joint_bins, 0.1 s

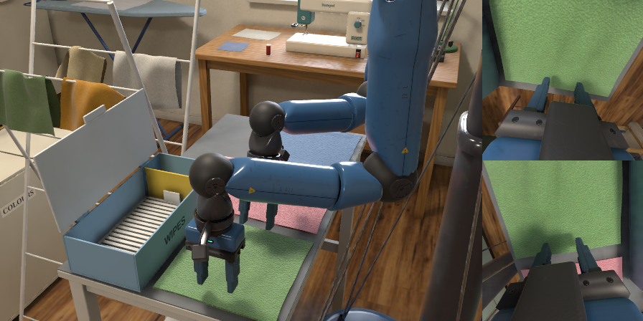R joints -55 7 94 9 -89 -34, 310 170 44, 0 26 -96, 100 -1 0, 50. L joints 34 -12 116 0 -104 -124, 312 372 44, 0 0 -100, -100 1 0, 50. Torso joints 745. Base. Camera -4 1001 679, 34 -81 -48, -92 -38 -1

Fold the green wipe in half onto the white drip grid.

128 128 124 128 132 127 136 128 128 123 128 133 128 136 128 128 128 128
